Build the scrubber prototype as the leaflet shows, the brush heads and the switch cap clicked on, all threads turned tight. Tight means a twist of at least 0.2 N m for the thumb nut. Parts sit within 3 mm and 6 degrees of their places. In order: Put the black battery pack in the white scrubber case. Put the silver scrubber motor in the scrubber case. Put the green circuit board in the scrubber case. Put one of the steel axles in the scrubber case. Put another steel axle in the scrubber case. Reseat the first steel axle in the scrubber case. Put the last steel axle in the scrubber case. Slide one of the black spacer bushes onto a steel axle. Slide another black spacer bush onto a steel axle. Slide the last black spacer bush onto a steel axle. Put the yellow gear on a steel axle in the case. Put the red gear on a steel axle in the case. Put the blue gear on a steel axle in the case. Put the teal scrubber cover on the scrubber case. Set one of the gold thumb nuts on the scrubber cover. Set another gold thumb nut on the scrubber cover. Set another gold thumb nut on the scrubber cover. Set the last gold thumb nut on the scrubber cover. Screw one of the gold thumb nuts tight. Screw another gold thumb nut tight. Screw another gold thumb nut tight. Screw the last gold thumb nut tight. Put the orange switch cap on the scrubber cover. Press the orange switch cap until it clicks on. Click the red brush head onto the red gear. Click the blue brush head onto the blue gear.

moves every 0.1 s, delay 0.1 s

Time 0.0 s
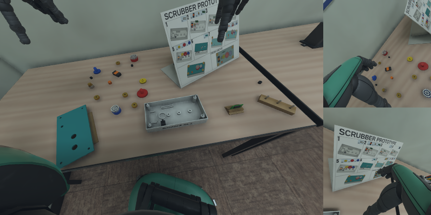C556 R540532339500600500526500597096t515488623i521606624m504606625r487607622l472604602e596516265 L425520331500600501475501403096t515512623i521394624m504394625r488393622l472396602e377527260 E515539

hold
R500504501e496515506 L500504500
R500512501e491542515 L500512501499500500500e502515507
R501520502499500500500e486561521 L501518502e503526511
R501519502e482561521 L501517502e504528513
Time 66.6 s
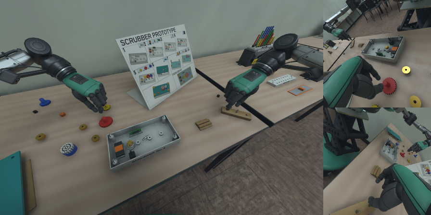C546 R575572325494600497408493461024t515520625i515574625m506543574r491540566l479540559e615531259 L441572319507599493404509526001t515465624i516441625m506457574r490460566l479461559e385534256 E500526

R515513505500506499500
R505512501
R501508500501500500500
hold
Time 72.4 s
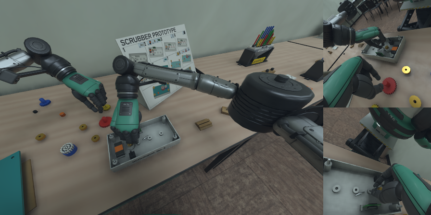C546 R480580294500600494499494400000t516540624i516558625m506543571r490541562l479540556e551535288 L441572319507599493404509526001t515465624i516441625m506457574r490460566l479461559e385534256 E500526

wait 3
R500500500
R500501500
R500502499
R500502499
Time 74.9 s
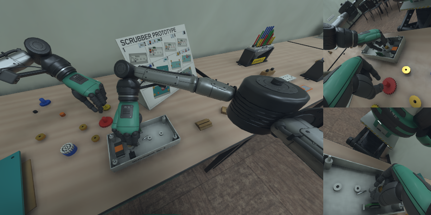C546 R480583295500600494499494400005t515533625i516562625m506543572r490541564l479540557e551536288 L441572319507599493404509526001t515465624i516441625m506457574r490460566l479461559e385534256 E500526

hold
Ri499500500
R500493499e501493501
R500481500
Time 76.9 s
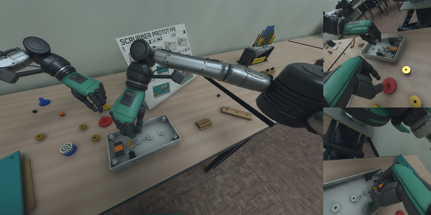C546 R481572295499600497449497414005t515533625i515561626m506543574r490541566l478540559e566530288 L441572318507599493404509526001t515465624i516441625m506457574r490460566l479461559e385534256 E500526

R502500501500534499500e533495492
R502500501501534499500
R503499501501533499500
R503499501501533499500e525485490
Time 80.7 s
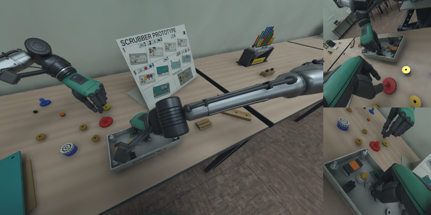C546 R485586298499600500431499572000t516540625i516556626m506543574r490541566l478540559e585513281 L441572319507599493404509526001t515465624i516441625m506457574r490460566l479461559e385534256 E500526

Rt500505498m500500497r500500498l501500498
Rt500506498i500495498r500500497
Rt500505499m500500497r500500497l501500497
Rm500500497r500500497
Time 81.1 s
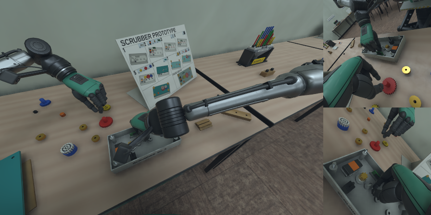C546 R485586298499600500431500572000t515542624i516554625m506543572r490541564l479540558e585513281 L441572319507599493404509526001t515465624i516441625m506457574r490460566l479461559e385534256 E500526

R500501500
hold
hold
hold
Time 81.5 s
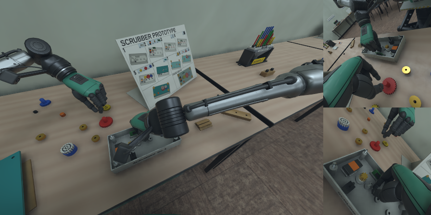C546 R485586298499600500431500572000t515542624i516554625m506543569r490541561l479540556e585513281 L441572319507599493404509526001t515465624i516441625m506457574r490460566l479461559e385534256 E500526

R500500500
hold
hold
R501500500500504499500
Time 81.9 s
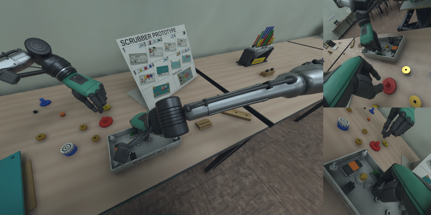C546 R485586298499600500431500572000t515542624i516553625m506543569r490541561l479540556e585513281 L441572319507599493404509526001t515465624i516441625m506457574r490460566l479461559e385534256 E500526

R502500501500510499500
R502500502500514500500e493499503
R503501502500516500500
R503501503500516500500
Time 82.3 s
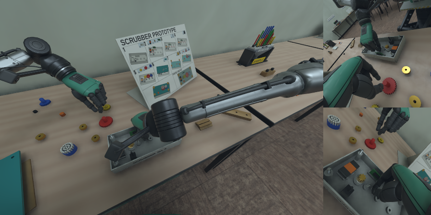C546 R485585298500600500442500581000t515543624i517552625m506543569r490541561l479540556e583512281 L441572318507599493404509526001t515465624i516441625m506457574r490460566l479461559e385534256 E500526

R503501503500516500500
R502501503500516499500r500501499l500501499e487499504
R503501504500516499500
R503501504500516499500
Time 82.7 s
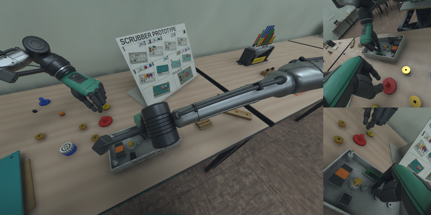C546 R486585299500600500462500592000t515542624i516553625m506543569r490541561l479540555e579512283 L441571318507599493404509526001t515465624i516441625m506457574r490460566l479461559e385534256 E500526

R502501504500517500500e487500504
R502501504500517500500e485498503
R502501505500517499500
R502501504500513499500
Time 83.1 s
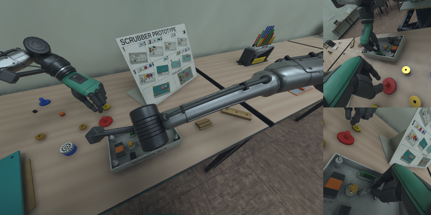C546 R487586301499600500485500599000t515541625i517552625m506543569r490541561l479541555e574512284 L441572319507599493404509526001t515465624i516441625m506457574r490460566l479461559e385535256 E500526

R501502502
hold
hold
hold
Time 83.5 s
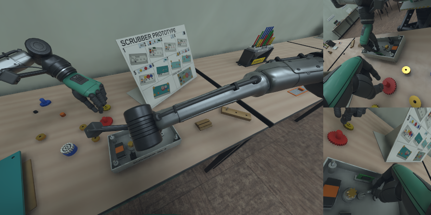C546 R487586302500600500493500600000t515541625i516553625m506543569r490541561l479541555e571512285 L441572319507599493404509526001t515465624i516441625m506457574r490460566l479461559e385534256 E500526

R501501502
R503502503
R504502503
R504502503
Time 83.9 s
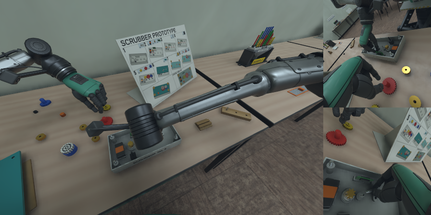C546 R488586302500600500493500600000t515541625i516553625m506543569r490541561l479541555e572512285 L441572319507599493404509526001t515465624i516441625m506457574r490460566l479461559e385534256 E500526

R504502503500500500500
R504501503
R503501504
R503501504
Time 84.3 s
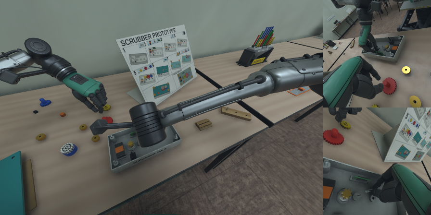C546 R490586303500600500493500600000t514541625i516553625m506543569r490541561l479541555e574513285 L441572319507599493404509526001t515465624i516441625m506457574r490460566l479461559e385534256 E500526

hold
hold
hold
Re498492499
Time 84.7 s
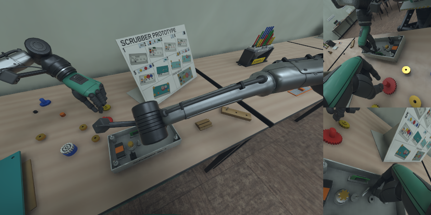C546 R490586304500600500493500600000t515541625i516553625m506543569r490541561l479541555e575513284 L441572319507599493404509526001t515465624i516441625m506457574r490460566l479461559e385534256 E500526

Re493479496
Re488469493
R500500499e484466490
Re482465488
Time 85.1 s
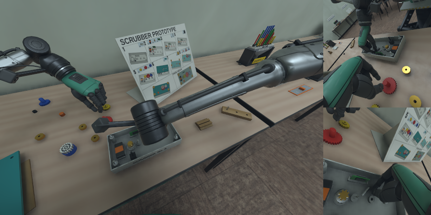C546 R490586304500600500493500600000t515541625i516553625m506543569r490541561l479541555e572505282 L441572319507599493404509526001t515465624i516441625m506457574r490460566l479461559e385534256 E500526

R500501499e482468487
Re486478490
hold
hold
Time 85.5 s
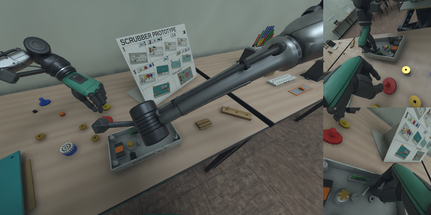C546 R490586304500600500493500600000t515542624i516553625m506543569r490541561l479541555e565492278 L441572318507599493404509526001t515465624i516441625m506457574r490460566l479461559e385534256 E500526

hold
R500484500e511503500 L500497513
R500468500500502500500e516497496 L500495528
R500466500500511500500 L501497540
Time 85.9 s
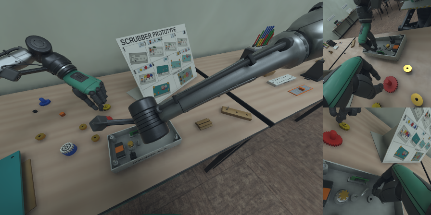C546 R490581304500600500494500600000t515542624i516553625m506543569r490541561l479541555e567492278 L441571322507599493404509526001t515465624i516441625m506457574r490460566l479461559e386534257 E500526

R498474499500521500500 L500501543
R495485497500529499500 L499503536
R495493497500533499500e466497501 L499503525
R496498496500535499500e465500501 L500501514501500501500
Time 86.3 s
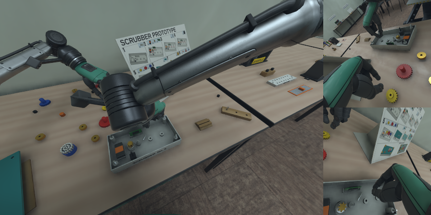C546 R489572303500600500526500597000t515542624i516553625m506543569r490541561l479541555e563490276 L441572338507599492404509526001t515465624i516441625m506457574r490460566l479461559e397534270 E500526

R496498496500535500500e467503501 L500500508e507495506
R496499496500534500500e470508503 L500500504
R495499497500534499500e477519509
R496500497499532499500e482530514
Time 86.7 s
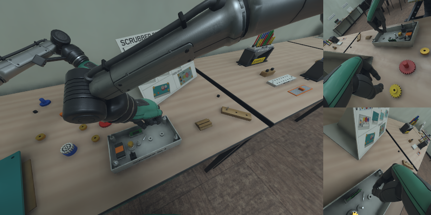C546 R487572302500600501570500572000t515542624i516553625m506543569r490541561l479541555e550491277 L441572341507599492404509526001t515465624i516441625m506457574r490460566l479461559e401533274 E500526

R497501498499528500500e488532514
R498500499500521500500i501497499e494528512
R499500499500514500500e497521508
R499500499500508500500t501504498e497515505
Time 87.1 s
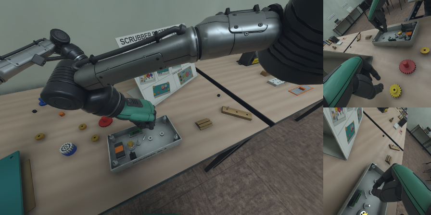C546 R486572301500600500591500542000t515542624i517553625m506543569r490541561l479541555e545502282 L441572341507599493404508526001t515465624i516441625m506457574r490460566l479461559e401533274 E500526

R500501499500504500500
R500500500501502500500e500509503
Re502511504
R500500500500500500500
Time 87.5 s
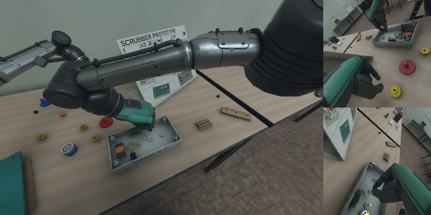C546 R486572301500600500593500536000t515542624i517553625m506543569r490541561l479541555e544508284 L441572341507600493404508526001t515465624i516441625m506457574r490460566l479461559e401533274 E500526

R500499500
hold
hold
Rt500503499i500498499
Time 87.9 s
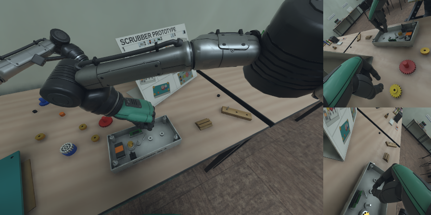C546 R486572301500600500593500536000t515542624i517553625m506543569r490541561l479541555e544509285 L441572341507600493404508526001t515465624i516441625m506457574r490460566l479461559e401533274 E500526

Rt500497501i499506502
Rt500483503i498521504m500500501r500500501
Rt499464503i498537502m500500504r500500502l500500501
Rt501459500i500539497m500500502l501498503
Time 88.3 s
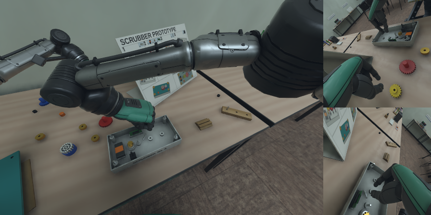C546 R486572301500600500593500536010t515531626i515568629m506543569r490541561l479541555e544509284 L441572341507599493404508526001t515465624i516441625m506457574r490460566l479461559e401533274 E500526

Rt501467497m500500502r500500502l500499504
Rt500478495i500518495m500500503r500500502l500499503
Rr500500502
hold
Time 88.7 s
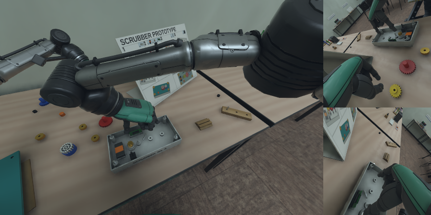C546 R486572301500600500593500536066t515491624i515599626m506543573r490541564l478539559e544509284 L441572341507599493404508526001t515465624i516441625m506457574r490460566l479461559e401533274 E500526

Rt500499500r500499501
Rr500499501
Rt501508502i500499501
R500503500t500514501i500493500r500500501
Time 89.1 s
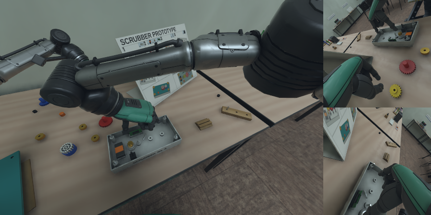C546 R486572301500600500593500536070t515488623i515602625m506543574r490540565l478539559e544509284 L441572341507599493404508526001t515465624i516441625m506457574r490460566l479461559e401533274 E500526

R500507500t500513501i500489500
R500509499t500510498i500489495
R500508499t500509492i500488487e501511503
R501508500t501512483i501488483e500512503
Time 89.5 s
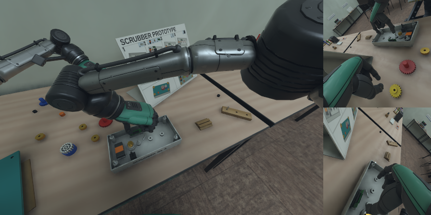C546 R486575301500600500593500536046t515505623i515587622m506543574r490540566l478539559e544510285 L441572341507599493404508526001t515465624i516441625m506457574r490460566l479461559e401533274 E500526

R501508500t501509485i501490488e501512503
R500506500t500509490i501490495e500508502
R500505499t501510496i501492499
R500504500t501509499
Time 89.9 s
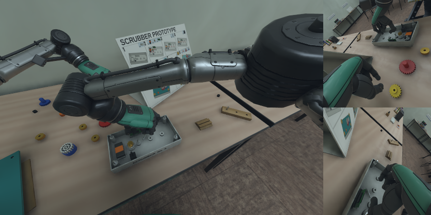C546 R486578301500600500593500536025t516518607i517572608m506543574r490540566l478539559e545515286 L441572341507599493404508526001t515465624i516441625m506457574r490460566l479461559e401533274 E500526

R500504500t500503500
R500504500i500499500
R500503499t500499500
R500502499t500499500i500499500
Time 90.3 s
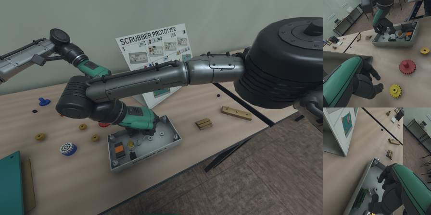C546 R486579301500600500593500536018t517523607i517569608m506543574r490540566l478539559e544516286 L441572341507600493404508526001t515465624i516441625m506457574r490460566l479461559e401533274 E500526

R500502500t500501499i500497499m500500498r500500498l501500499
Rt500501500i500499500m499500500r499500500l500500501
R500501500t500503499i500498499m500500499r500500499l500500499
Rt501501500i500501500m500500501r500500501l500500501
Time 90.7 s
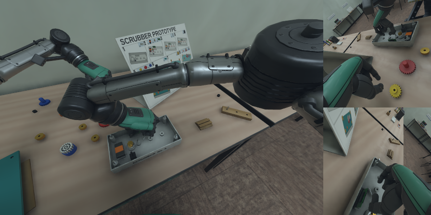C546 R486580301500600500593500536016t517524606i517567607m506543574r490540565l479539559e544516286 L441572341507599493404508526001t515465624i516441625m506457574r490460566l479461559e401533274 E500526

hold
R500500500t500500501i500502501
hold
hold
R500500499
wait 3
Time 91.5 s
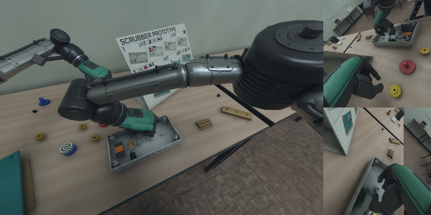C546 R486581301500600500593500536016t517525607i517569608m506543574r490540566l479539560e544516286 L441572341507599493404508526001t515465624i516441625m506457574r490460566l479461559e401533274 E500526

R500509499e500512502
R501519498e501521503
R501522497e500520502
R500517498e500518501
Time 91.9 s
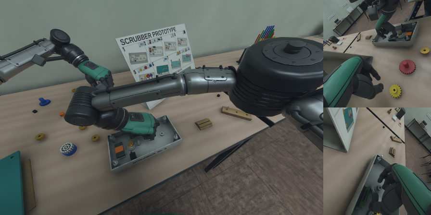C546 R486586300500600500593500536016t517525607i517569608m506543574r490540566l479539560e544521287 L441572341507599493404508526001t515465624i516441625m506457574r490460566l479461559e401533274 E500526

R500512498e500516501
R500509499e501513501
hold
hold
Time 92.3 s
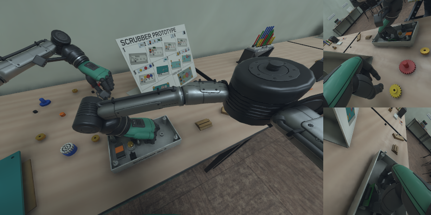C546 R486591300500600500593500536016t517525607i517569607m506543574r490540566l479539560e544528288 L441572341507600493404508526001t515465624i516441625m506457574r490460566l479461559e401533274 E500526

hold
Rt500505500i500496501
hold
Ri500495501
Ri501495500
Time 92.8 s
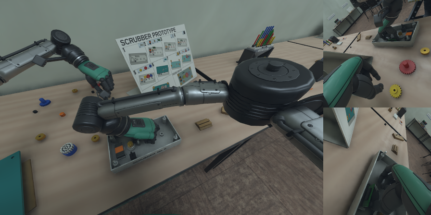C546 R486591300500600500593500536011t517529607i517567608m506543574r490540566l479539560e544528288 L441572341507600493404508526001t515465624i516441625m506457574r490460566l479461559e401533274 E500526

Rt500501500
Rt500501500i500495501
Rt500502500
Rt500503500i500495501
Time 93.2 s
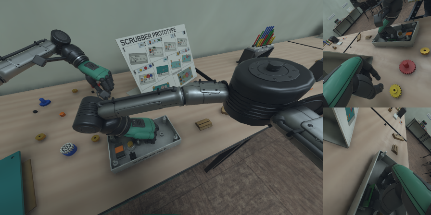C546 R486591300500600501593500536007t517531607i518563608m506543574r490540566l479539560e545528288 L441572341507600493404508526001t515465624i516441625m506457574r490460566l479461559e401533274 E500526

Rt501503500i501495500
Rt501503500i501495500
Ri500495500
Rt500502500i501495500
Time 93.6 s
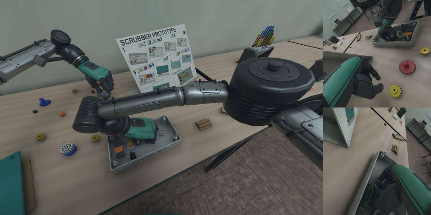C546 R486591300500600501593500536002t518535607i518559608m506543574r490540566l479539560e545528288 L441572341507600493404508526001t515465624i516441625m506457574r490460566l479461559e401533274 E500526

Rt500502500i501495500
Rt500502500i501495500
Rt500503500i499500500
Rt500500499i500498499
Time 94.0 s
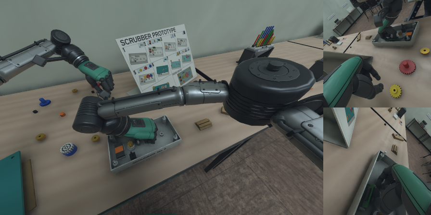C546 R486591300500600501593500536000t518536607i519556608m506543574r490540566l479539560e545528288 L441572341507600493404508526001t515465624i516441625m506457574r490460566l479461559e401533274 E500526

Rt500502498i501496498m500500497r500500497l501500498
Rt500501498i501496498
Rt500502499i500496499m500500497r500500497l501500497
Rt500502499m500500497r500500497l501500497
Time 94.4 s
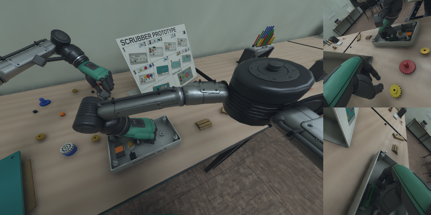C546 R486591300500600500593500536000t518537606i519555606m506543572r490540564l479539558e545528288 L441572341507600493404508526001t515465624i516441625m506457574r490460566l479461559e401533274 E500526

Rm500500497r500500497
Rm500500497r500500497l500500498
Rt500503499m500500497r500500497l500501498
R499499499m500500497r500501498
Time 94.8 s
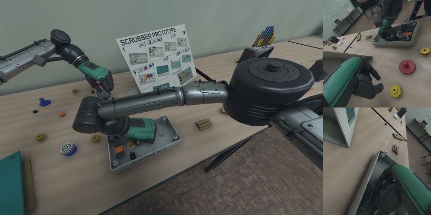C546 R486591300500600500593500536000t518537606i519554607m506543568r490540560l479539555e545528288 L441572341507600493404508526001t515465624i516441625m506457574r490460566l479461559e401533274 E500526

R499495499r500501498l500501499
R500492500i501497499m500501498l500501499
R502490502r499501499e502490500
R506493504l500501499e505490500
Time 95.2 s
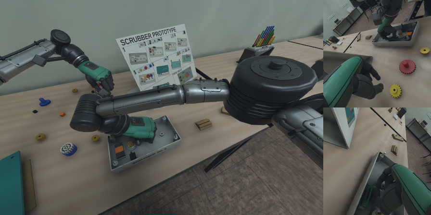C546 R486589300500600500593500536000t517538606i519554607m506544565r490541558l479541553e545527288 L441572341507599493404508526001t515465624i516441625m506457574r490460566l479461559e401533274 E500526

R511497508r500501499e509491501
R515499512i500497499e512488501
R517500513e512483500
R514501512e509484499
